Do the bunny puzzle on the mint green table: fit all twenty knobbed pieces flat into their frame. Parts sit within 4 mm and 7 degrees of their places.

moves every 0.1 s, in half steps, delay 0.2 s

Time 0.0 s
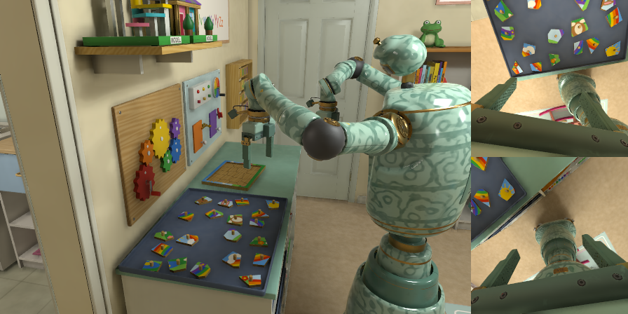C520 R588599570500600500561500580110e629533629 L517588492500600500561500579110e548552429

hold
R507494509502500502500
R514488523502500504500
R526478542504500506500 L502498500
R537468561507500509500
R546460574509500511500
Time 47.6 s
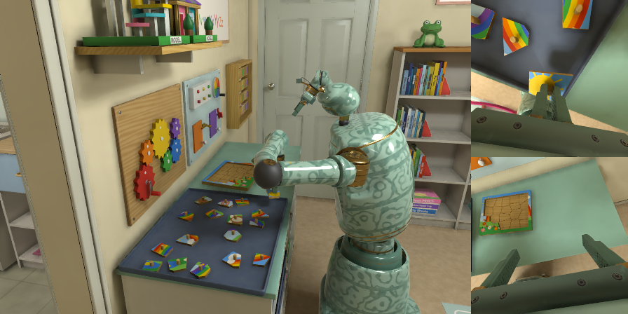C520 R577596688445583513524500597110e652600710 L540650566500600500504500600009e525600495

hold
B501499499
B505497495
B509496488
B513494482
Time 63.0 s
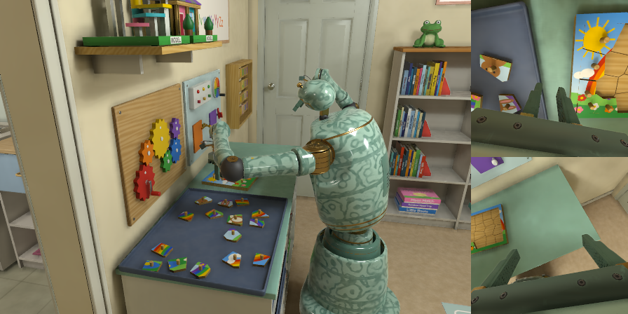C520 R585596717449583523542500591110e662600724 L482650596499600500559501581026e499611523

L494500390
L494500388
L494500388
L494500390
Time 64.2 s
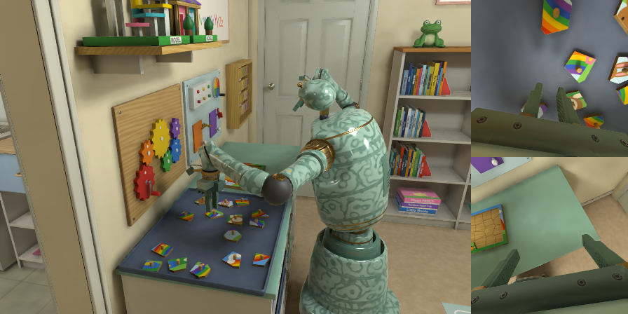C520 R585596717449583523542500591110e663599723 L476650526500600500559500581026e532606480

L494498392
L494498392
L494500392
L494500394
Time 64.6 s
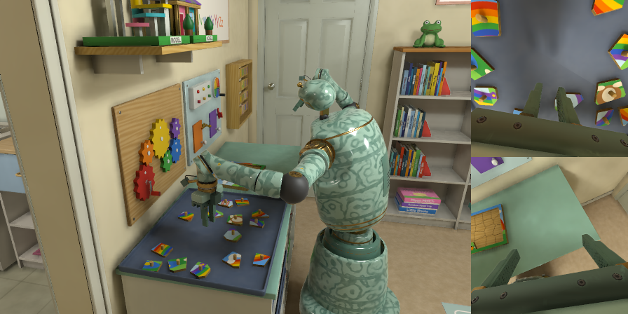C520 R585596717449583524542500591110e663599723 L475650499500600500559500581026e544602473

L494502394
L495508400498500500500
L495514415e494512501
L496518435
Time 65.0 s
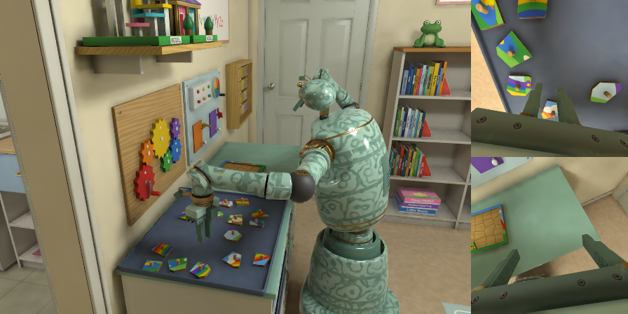C520 R585596717449583523542500591110e663599723 L473651476500600500559500581026e546601473

L497522457
L499520478
hold
hold
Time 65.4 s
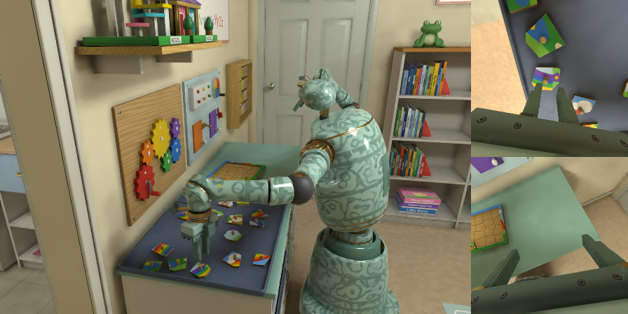C520 R585596717449583524542500591110e663599723 L472654464500600500559500581026e545603473

L500498500500500500500
hold
hold
L496516501
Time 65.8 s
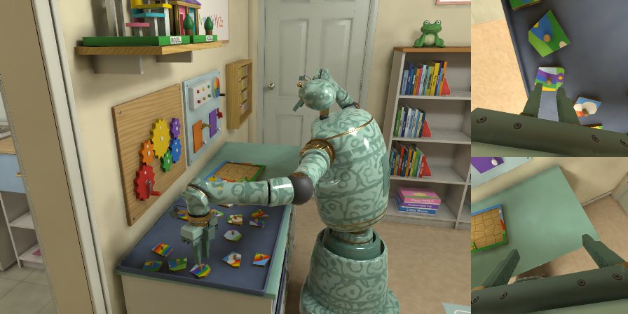C520 R585596717449583524542500591110e663599723 L472656462500600500559500581026e545603473

L492532501
L494534499
L500526500
L502516500
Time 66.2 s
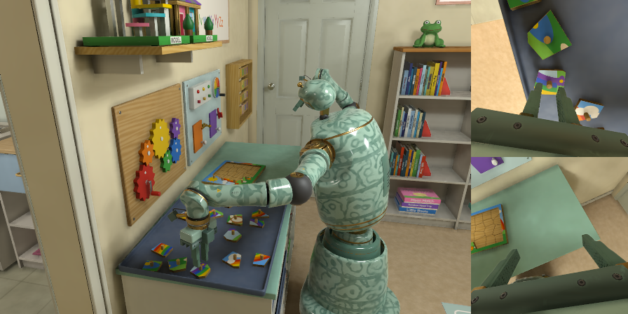C520 R585596717449583524542500591110e663599723 L471659463500600500559500581026e543603474

L502508500
hold
hold
L500498500500500500474
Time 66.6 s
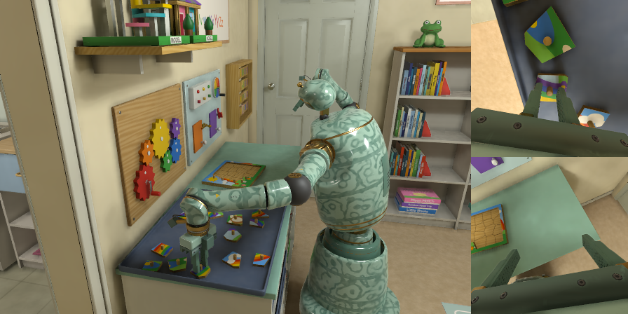C520 R585596717449583524542500591110e663599723 L471664463500600500559500581026e543604474

hold
hold
hold
hold
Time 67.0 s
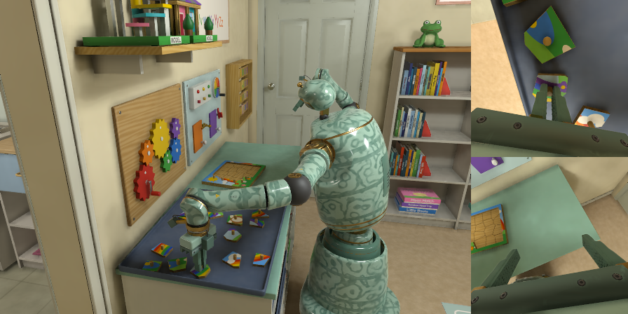C520 R585596717449583524542500591110e663599723 L471664463500600500559500581009e543604474

hold
L502482500500504500500
L503462506500508500500
L506448531500514500500
L511446558500520500500
L513458582500524498500
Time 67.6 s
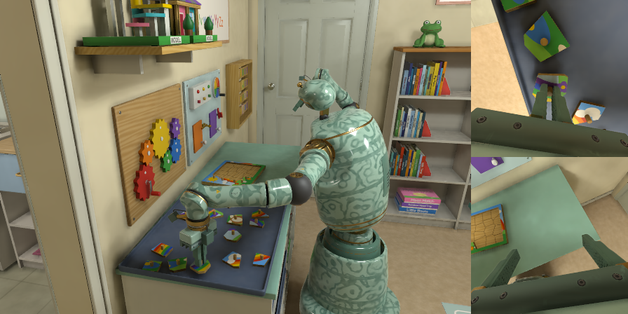C520 R585596717449583524542500591110e663599723 L471658464500600500562500578009e544603473

L517474599500524498500
L518488607502524498500
L518496609502524498500e496506501
L518500609502524500500e487510504
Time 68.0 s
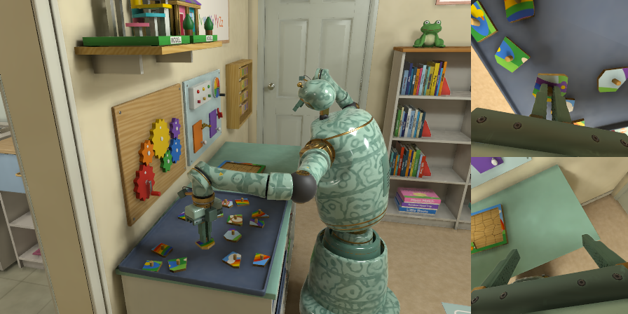C520 R585596717449583524542500591110e663599723 L475650483500600499575501566009e547601472

L518502609502526500500
L518500609502526498500
L520500611500524498500
L518500609500524498500
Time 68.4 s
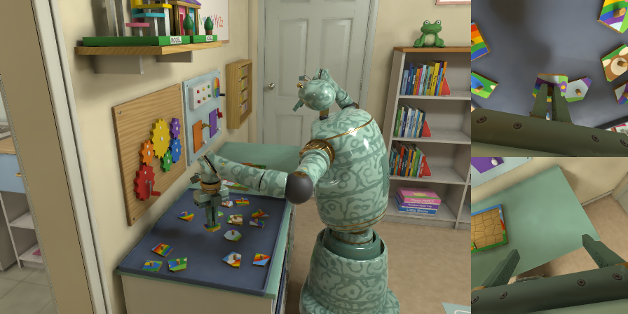C520 R585596717449583524542500591110e662600724 L479650507500600499586501551009e545602473

L518500609502524500500
L518500609502524500500
L518500607502524500500
L518500607500524500500e435518548
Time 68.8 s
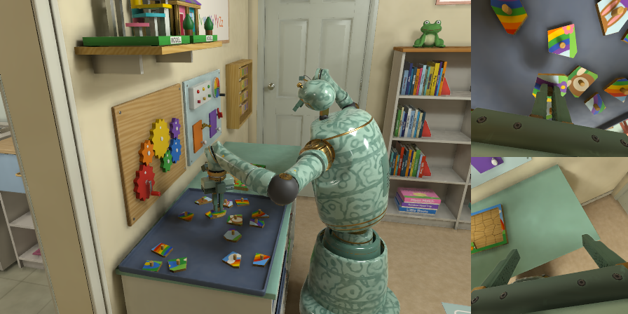C520 R585596717449583524542500591110e662600724 L484650534500600499595501532009e531607480

L518500607500526498500
L518498607500526500500
L518500609502524500500
L518500607502524500500
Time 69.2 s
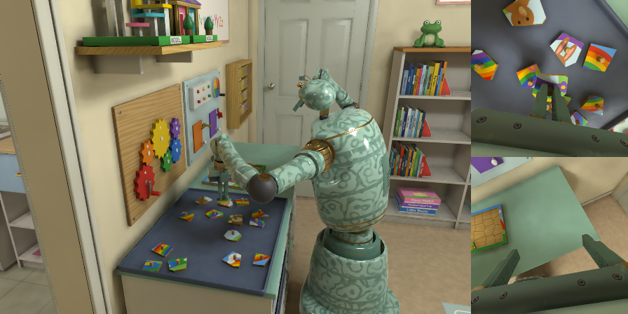C520 R585596717449583524542500591110e662599724 L488650558500600499599500513009e516611493

L518498607500524500500
L519498605500524500500
L518500607502524500500
L516500607502524500500
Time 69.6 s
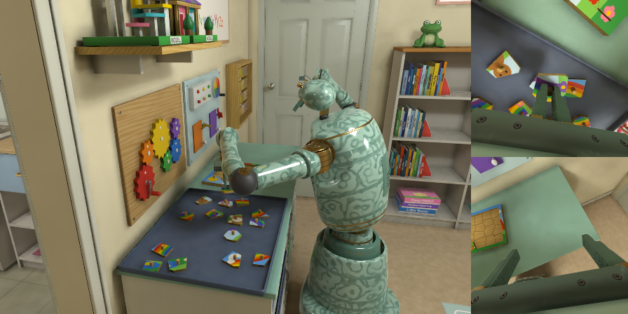C520 R585596717449583524542500591110e662599724 L492650582500600498600500494009e503612512

L518500607502524500500
L518498607502524500500e478510604
L518500607502524500500e488514607
L517506605502524500500e497514604
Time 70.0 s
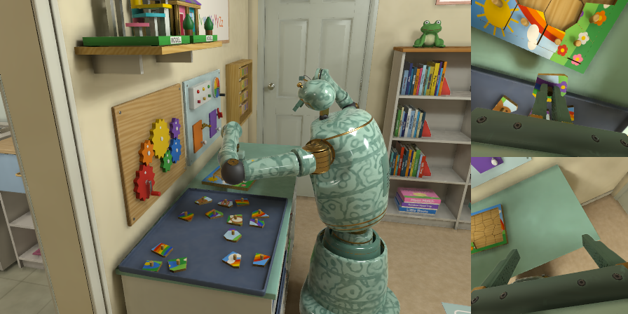C520 R585596717449583524542500591110e662600724 L496650605500600499597500476009e496613535

L516510597502524500500e503516597
L514516580502524500500e510524580
L508522562502522502500
L506526533502516502500
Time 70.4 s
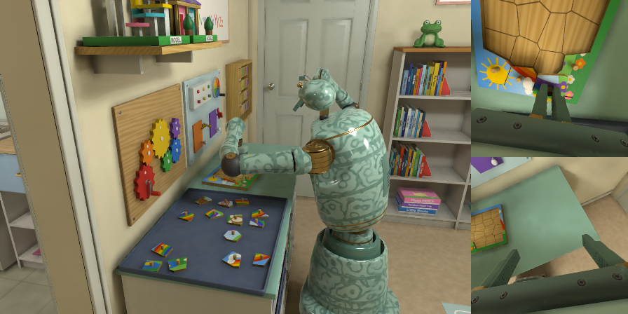C520 R585596717449583524542500591110e662600724 L500652627500600499591499458009e497616557

L501528510
L498518500
hold
hold
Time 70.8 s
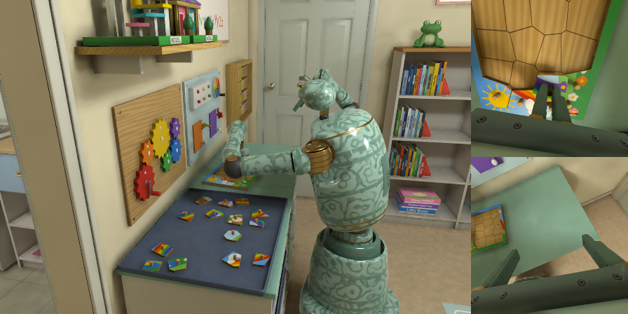C520 R585596717449583524542500591110e663599724 L501657631499600500588501452009e498621561

L498506500
L494514499
L496514499
L500510498
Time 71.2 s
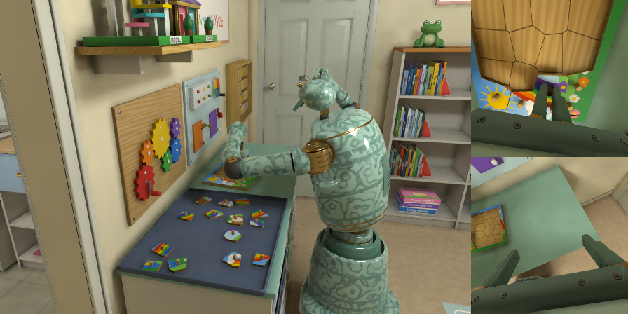C520 R585596717449583524542500591110e663599724 L500659631499600500588501452009e499622561

L501510496
L499510494
L499508494
L501506496
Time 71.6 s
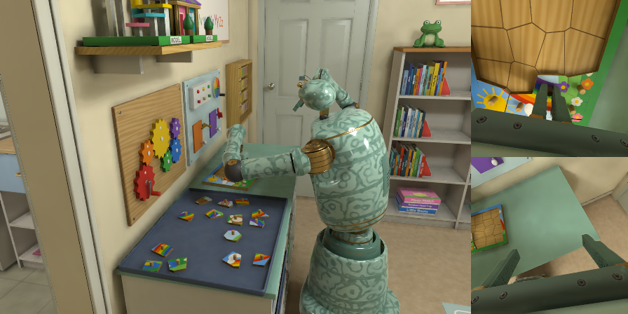C520 R585596717449583524542500591110e663599724 L500662631499600500588501452009e499624560

hold
hold
L500502500498500500517
hold
hold
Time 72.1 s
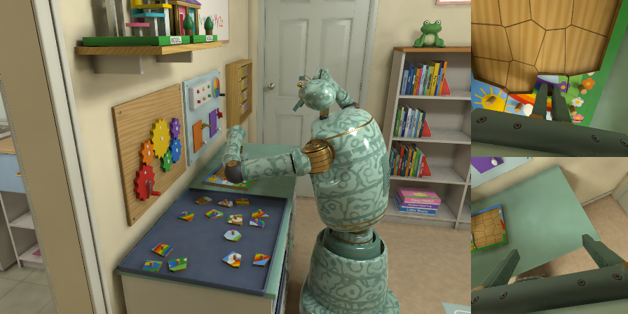C520 R585596717449583524542500591110e663599724 L500662630499600500588501452009e499625560

hold
L502496498
L502480498
L499464492
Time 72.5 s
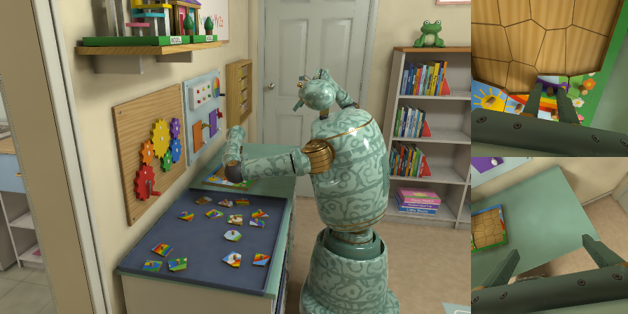C520 R585596717449583524542500591110e663599724 L500663630499600499588500452026e499625560

L492452469498500502500
L483450441496500501500e486460452
L478462419496498501500e489472430
L474476402496498501500e493472410
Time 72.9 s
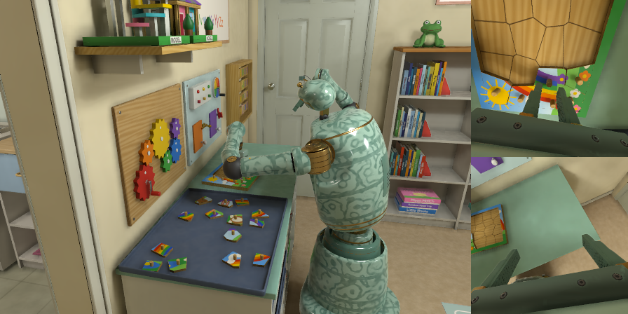C520 R585596717449583523542500591110e663599724 L499656627499600499588501452026e497619557

L471488395496498501500e501472401
L469494395496500501500e508484404
L469498395494500499500e514496409
L469500395494498499500
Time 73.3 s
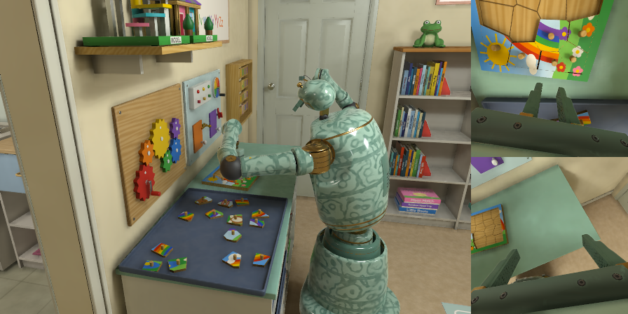C520 R585596717449583523542500591110e663599723 L492650605496600496588501453026e497613534

L467500395494498501500
L467500397494498503500
L465500397
L465500397494500501500
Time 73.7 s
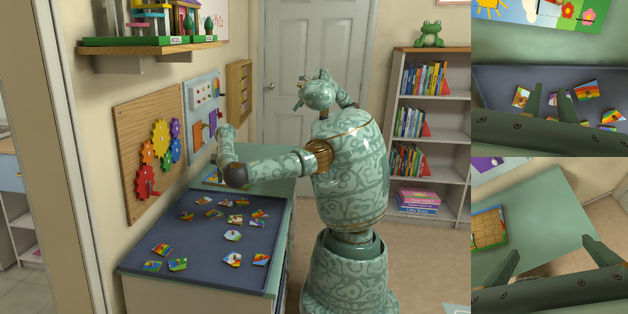C520 R585596717449583523542500591110e662600724 L484650582496600492589500454026e502612515

L465498397494498501500
L465498401496498501500e537506444
L463500400496498503500
L461500398494500503500
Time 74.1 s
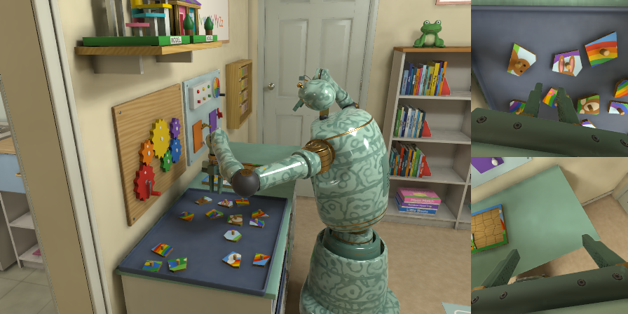C520 R585596717449583523542500591110e662600724 L477650562495599489589500455026e508612503

L461498398494500503500
L460498402494498501500
L458498402496498501500
L458498402496498503500
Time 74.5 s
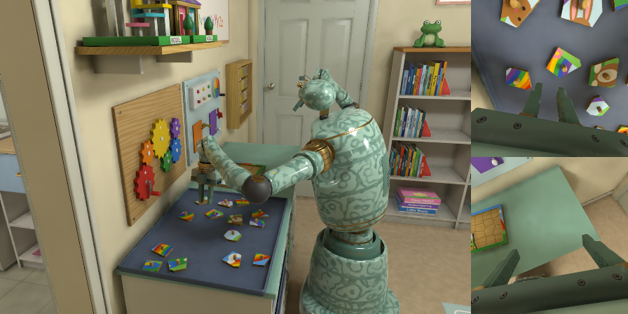C520 R585596717449583524542500591110e663599724 L468650540493599486589500455026e517613492

L458498402494498503500
L456498402494500503500
L456498404496500503500
L456498404496498503500
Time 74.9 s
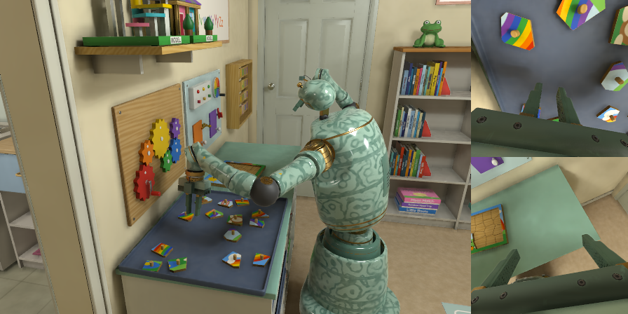C520 R585596717449583524542500591110e663599724 L458650515492598482590499456026e522612487

L454498405496498503500
L450498405494498503500
L450500407494500503500
L451504409495500505500
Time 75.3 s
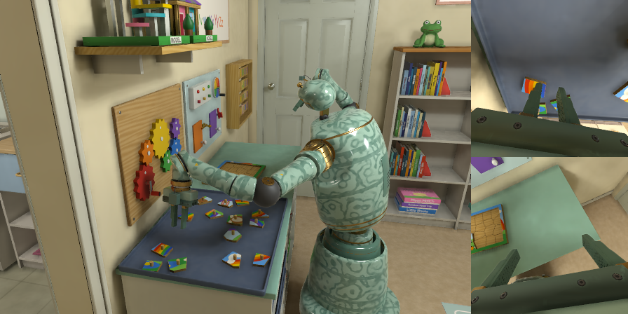C520 R585596717449583524542500591110e663599724 L449650496491597479590499457026e522612487

L458510420495498505500
L464514435494498503500
L474516454494500503500
L482516469494500503500
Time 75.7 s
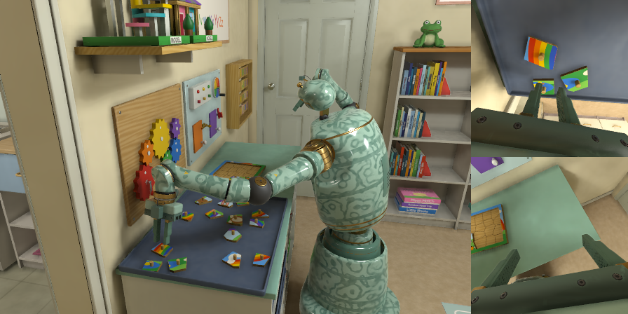C520 R585596717449583524542500591110e663599724 L438652475489597476591500458026e513613496

L490510485
hold
hold
L498498502
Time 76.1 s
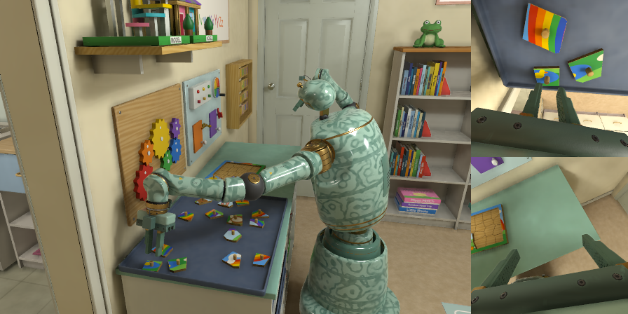C520 R585596717449583524542500591110e663599724 L435655469489596473591499458026e511613499

hold
hold
hold
hold
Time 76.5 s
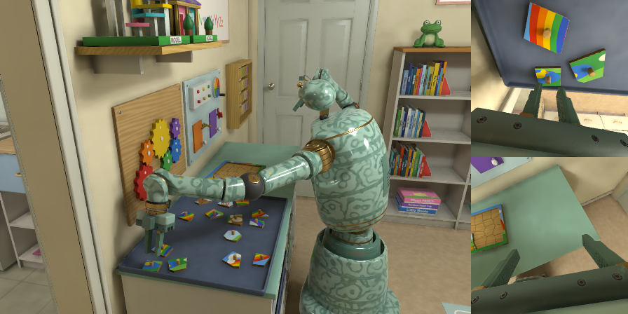C520 R585596717449583524542500591110e662599724 L434655469488595473591499458026e511613499

L494518497
L489536494
L491536495
L497526494
L501516494
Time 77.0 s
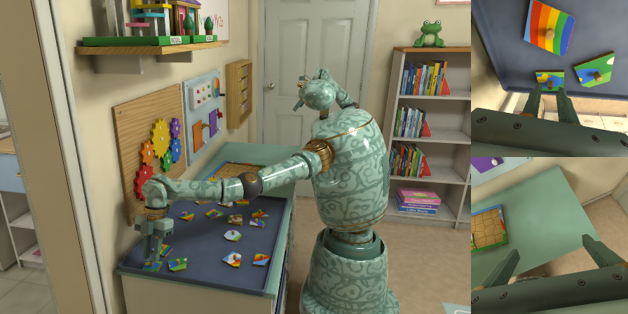C520 R585596717449583524542500591110e662599724 L432661468488596473591499458026e509614503

L500508498
hold
hold
L500498500500500500474
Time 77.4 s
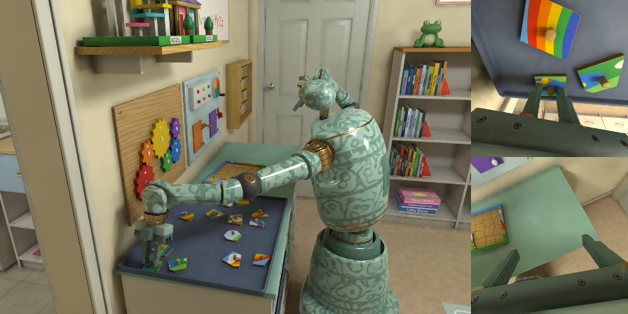C520 R585596717449583524542500591110e662599724 L432664468488595473591499458026e508615503

hold
hold
hold
hold
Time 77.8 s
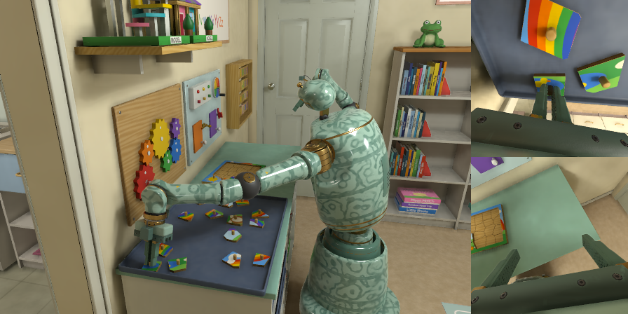C520 R585596717449583524542500591110e662599724 L432664468488595473591499458009e508614504

hold
L505482505
L510464513
L522454533
L537450555
L551458571502500500500
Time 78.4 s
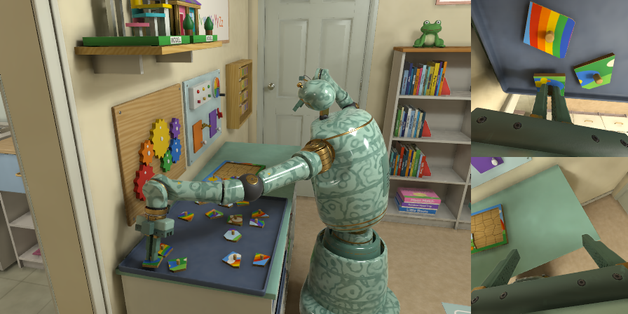C520 R585596717449583524542500591110e662599724 L434657472488595472591500458009e512615498

L560470582
L563486589502494498500
L563498589502488498500
L563502589502484498500
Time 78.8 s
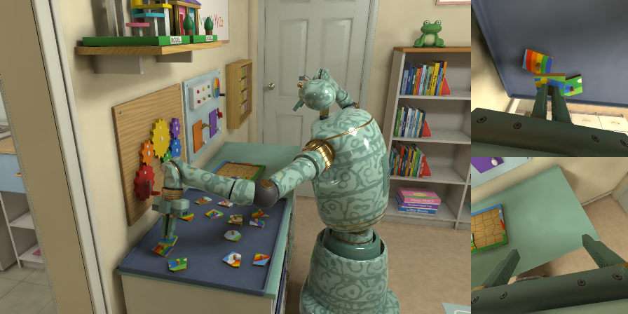C520 R585596717449583524542500591110e662599724 L445651486487595472591501459009e521615489

L563500591502480498500
L559500592502478498500
L558502594502478498500
L556502594502478498500
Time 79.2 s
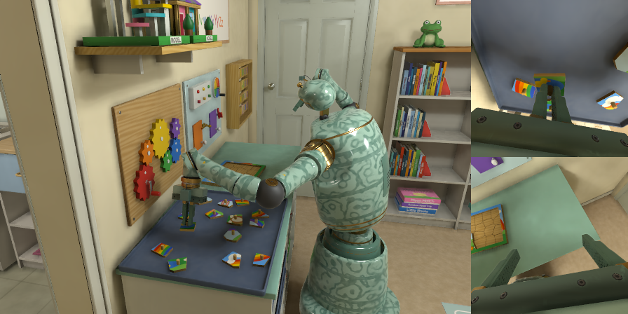C520 R585596717449583524542500591110e662599724 L460650509491595471596501473009e525612485

L556500594502478498500e475492521
L554500598500478498500e466482530
L554500598500478498500e463474534
L552500597502478498500e463468538
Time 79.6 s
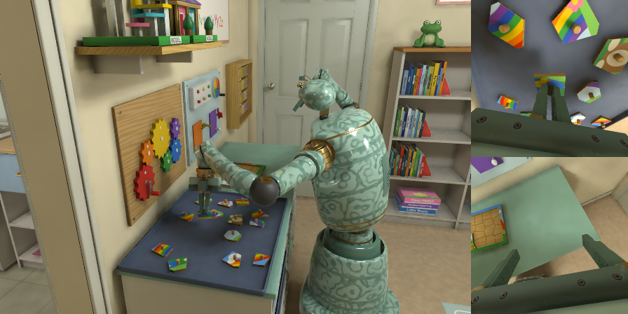C520 R585596717449583524542500591110e662600724 L473651529496595470599500488009e519611489

L552500597502478498500e460462547
L552500599502476498500e459458553
L550498599502476500500e457460565
L548498599502478500500e458466573
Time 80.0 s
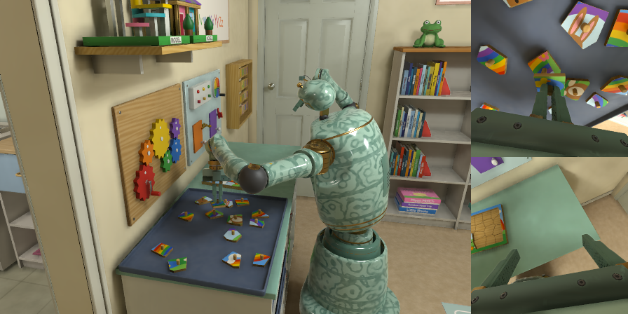C520 R585596717449583524542500591110e662600724 L484651551502595470600500505009e511603499

L545498601502478500500e459474579
L545498603502478500500
L543498602502478500500
L543498602502478498500
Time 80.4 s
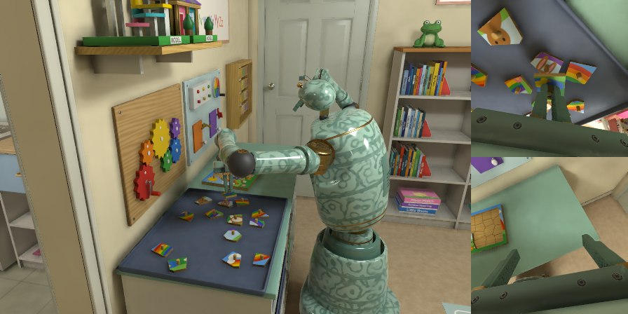C520 R585596717449583524542500591110e662600724 L493651569506595470598500519009e504598511

L541498604502478500500
L539498606502478500500
L539498606502478500500e491492598
L539498606502478500500e498498596
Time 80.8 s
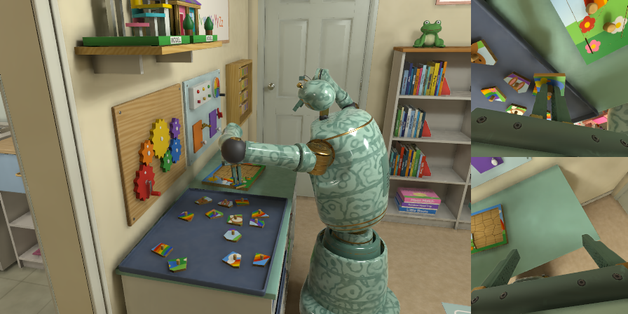C520 R585596717449583524542500591110e662600724 L504651595512595472593500537009e497592537

L537498606502478500500
L535498605502478500500e511502600
L534498607502476500500e517504599
L532500609502476500500e524506596
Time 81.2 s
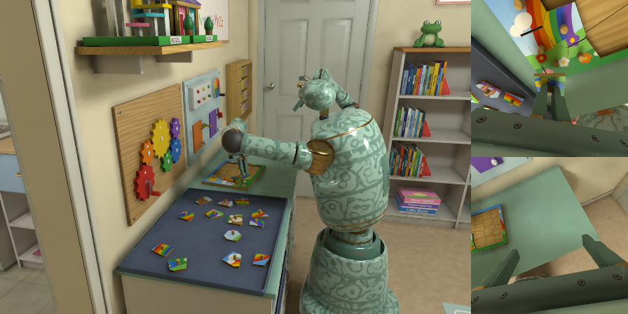C520 R585596717449583524542500591110e662599724 L511651614516595473587500549009e498591553

L532500609502478502500
L530498609504478502500
L530498609504478501500
L529502605502478500500
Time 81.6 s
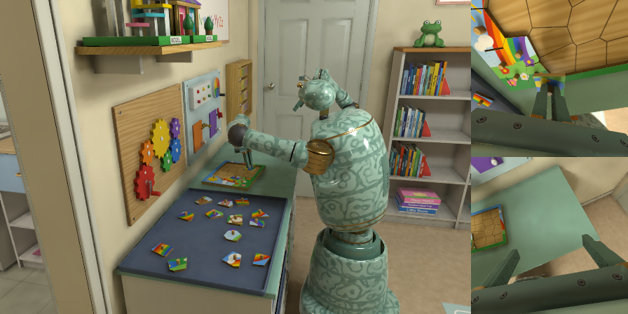C520 R585596717449583524542500591110e662600724 L519651638520595476578500563009e503592575

L527508600502478502500e559534590
L525514586504478502500e551550571
L522522563504480502500e542548552
L513526536502486500500e525540527
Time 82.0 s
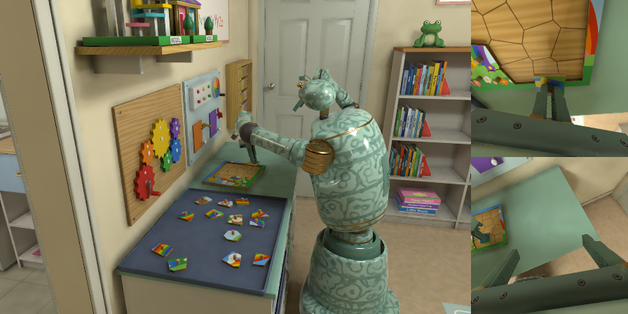C520 R585596717449583524542500591110e662599724 L526653661524595480565500576009e517599599

L506526513e507528509
L502516502502498500500
hold
hold
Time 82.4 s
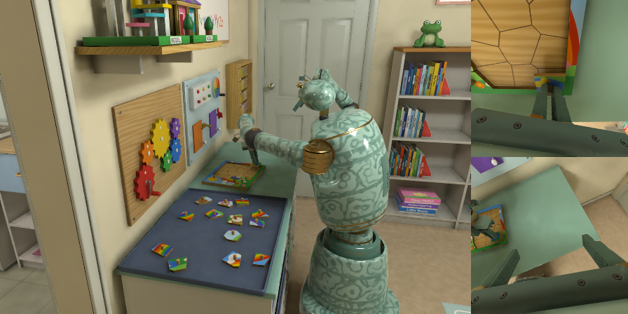C520 R585596717449583523542500591110e662600724 L528658666526595482560499580009e521605603

L500500500
hold
L502504498498500498500
L504506499499498496500
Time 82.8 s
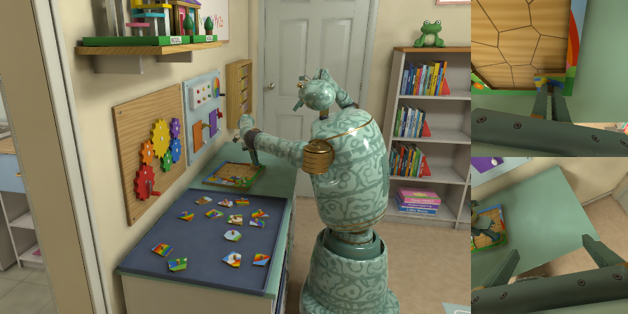C520 R585596717449583524542500591110e662600724 L527658666525595483560499580009e520605603

L502510500
L502510500500500500500
L504510501
L504510501
